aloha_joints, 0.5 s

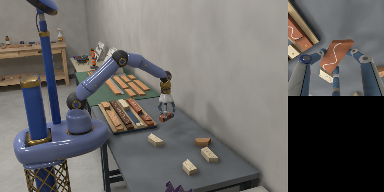R joints 9 43 16 82 -14 57 71, 604 10 107, 1 -1 -100, 49 -87 1, 59, tips 0 -37 151, 32 19 151, -32 20 151. Torso joints 582. Base. Camera -59 -1550 807, 30 90 -32, 95 -32 -3
[0.155, 0.751, 0.279, 1.425, -0.241, 0.990, 1.246, 0.41, 0.000, -0.037, 0.151, 0.032, 0.019, 0.151, -0.032, 0.020, 0.151, 0.582, 0.000, 0.000, 0.000]

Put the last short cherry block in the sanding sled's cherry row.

[0.011, 0.736, 0.445, 1.538, -0.371, 0.954, 1.003, 0.31, 0.000, -0.032, 0.150, 0.030, 0.016, 0.150, -0.031, 0.017, 0.151, 0.582, 0.000, 0.000, 0.000]
